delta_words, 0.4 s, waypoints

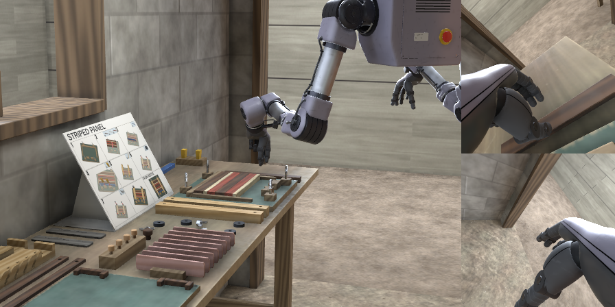R 681 360 2735, 0 100 0, -39 0 92, 96, tips 15 -12 123, 26 105 124, 5 106 125, -16 106 122, -40 102 103. L 118 528 2451, 0 100 0, -27 0 -96, 37, tips 15 -21 124, 23 -73 125, 5 -73 126, -11 -40 66, -27 -37 59. Base. Camera 597, 0 20 98, 100 -1 0

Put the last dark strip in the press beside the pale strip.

R right 0t500500500i500500500r500500500 L left 3 down 49 near 2 ccw 1 close 1t500499500i500500500m500501500r500499500l500500500 B500500500
